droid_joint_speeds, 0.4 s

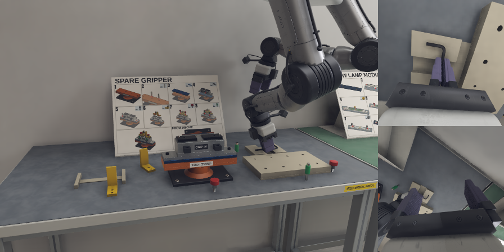R joints -40 0 0 140 -1 -87 0, 189 -233 209, 23 0 -97, 0 -100 0, 94. L joints -24 -6 -41 87 0 -73 85, 82 -82 24, -23 -25 -94, -74 67 0, 5. Torso joints 652. Base. Camera -242 880 392, 55 -78 -28, -82 -58 0

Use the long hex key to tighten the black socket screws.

[0.00, 0.00, 0.00, 0.00, 0.00, -0.01, 0.00, 0.00, 0.02, 0.10, -0.23, 0.27, -0.23, -0.25, -0.06, 1.00, -0.002, 0.000, 0.000, 0.000]
